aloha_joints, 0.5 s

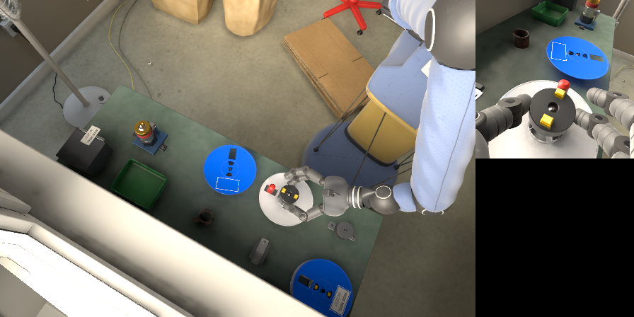R joints 129 -14 -138 121 -79 8 -17, 662 -105 880, 42 -69 -59, -78 -60 14, 58, tips 0 -40 177, 15 50 178, -15 33 178. Torso joints 544. Base. Camera 958 -81 1742, -28 -24 -93, -72 70 4
[2.253, -0.249, -2.405, 2.104, -1.374, 0.135, -0.304, 0.38, 0.000, -0.040, 0.177, 0.015, 0.050, 0.178, -0.015, 0.033, 0.178, 0.544, 0.000, 0.000, 0.000]

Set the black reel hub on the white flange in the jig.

[2.209, -0.270, -2.434, 2.092, -1.363, 0.108, -0.275, 0.29, 0.000, -0.031, 0.175, 0.015, 0.051, 0.178, -0.015, 0.019, 0.175, 0.543, 0.000, 0.000, 0.000]
